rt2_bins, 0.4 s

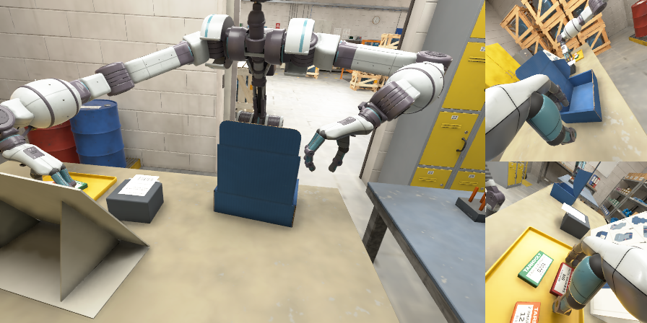R 832 -427 24, 0 0 -100, -2 100 0, 95, tips 21 1 153, 30 116 155, 6 116 154. L 584 347 164, 9 -16 -98, -46 87 -18, 56, tips 21 -20 153, 30 -96 155, 6 -96 155. Base. Camera 1319 291 498, -87 -23 -44, -28 96 6

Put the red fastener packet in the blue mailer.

0 128 128 127 129 127 128 63 128 132 128 128 126 128 128 126 128 128 128 128 128 128 128 135 128 128 128 128 128 128 128 128 128 128 128 128
